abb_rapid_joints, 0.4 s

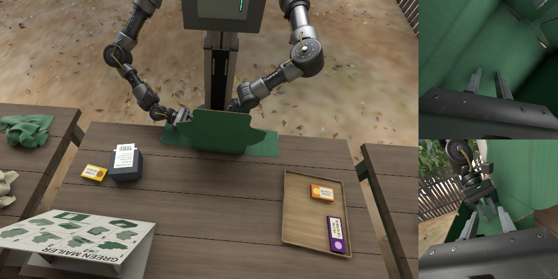R joints 43 36 -88 81 5 34 -127, 507 -59 887, 21 98 -7, 97 -21 -8, 43. L joints 80 11 -122 86 -39 -10 -84, 519 46 817, 12 -27 -95, -92 -40 0, 31. Torso joints 815. Base. Camera 1091 24 1690, -54 -4 -84, -9 100 1
T_ROB_R: MoveAbsJ [42.8,36.2,-87.7,81.1,4.8,33.8,-127.5], vmax, fine, tool0;
T_ROB_R: g_MoveTo 43.2;
T_ROB_L: MoveAbsJ [80.1,11.4,-121.5,86.1,-38.7,-9.7,-84.1], vmax, fine, tool0;
T_ROB_L: g_MoveTo 30.8;
Set_torso [814.8];
Set_base [0.0,0.0,0.0];

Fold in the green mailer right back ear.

T_ROB_R: MoveAbsJ [42.2,34.8,-88.2,78.2,7.1,33.9,-132.1], vmax, fine, tool0;
T_ROB_R: g_MoveTo 40.3;
T_ROB_L: MoveAbsJ [79.8,11.1,-121.7,85.4,-38.8,-9.5,-84.1], vmax, fine, tool0;
T_ROB_L: g_MoveTo 30.5;
Set_torso [813.4];
